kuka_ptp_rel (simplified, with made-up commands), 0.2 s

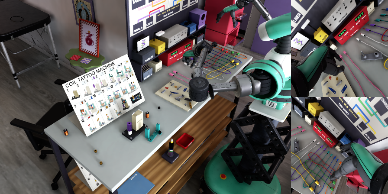R joints 77 60 -32 113 74 -102 31, 470 -262 1198, 0 0 -100, 99 17 0, 96, tips 15 -12 123, 21 106 124, 4 106 125, -13 107 122, -28 104 102. L joints 85 49 -75 119 53 -76 57, 503 88 1029, 7 -1 -100, -97 23 -7, 9, tips 15 -30 125, 16 -64 126, 6 -43 74, -10 -40 66, -22 -39 59. Torso joints 276. Base. Camera -204 1332 1950, 50 -58 -65, -76 -65 0

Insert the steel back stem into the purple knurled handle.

L: PTP_REL {A1 0.47, A2 -8.12, A3 -2.12, A4 -3.90, A5 -2.80, A6 -1.61, A7 3.25}
L: GRIP(8.4)
